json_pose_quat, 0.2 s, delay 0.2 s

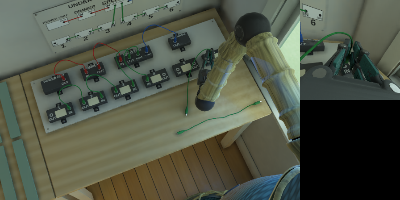R 740 -362 86, 76 -65 0, -65 -76 -1, 11. Camera 224 287 1571, 30 -19 -94, -53 -85 0
{"arm": {"position": [0.740, -0.362, 0.086], "rotation": [0.241, 0.664, -0.245, 0.664], "gripper": 0.011}}

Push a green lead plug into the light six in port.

{"arm": {"position": [0.741, -0.361, 0.081], "gripper": 0.000}}
